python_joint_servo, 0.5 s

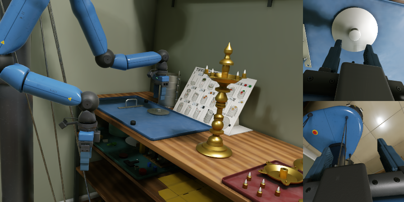R joints 0 -36 111 0 -74 0, 190 -216 815, 0 0 -100, 0 -100 0, 94. L joints 19 18 82 0 -99 11, 526 367 937, 1 0 -100, 50 -87 0, 47. Torso joints 809. Base. Camera 280 -1242 1308, 12 96 -24, 99 -11 8
right.servo_j([-0.002, -0.637, 1.934, -0.004, -1.300, 0.004])
right.gripper.move(0.094)
left.servo_j([0.328, 0.321, 1.426, 0.003, -1.736, 0.198])
left.gripper.move(0.047)
torso.move(0.809)
base.move(0.000, 0.000, 0.000)

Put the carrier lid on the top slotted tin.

right.servo_j([-0.004, -0.636, 1.934, -0.005, -1.301, 0.005])
left.servo_j([0.323, 0.326, 1.349, 0.005, -1.672, 0.201])
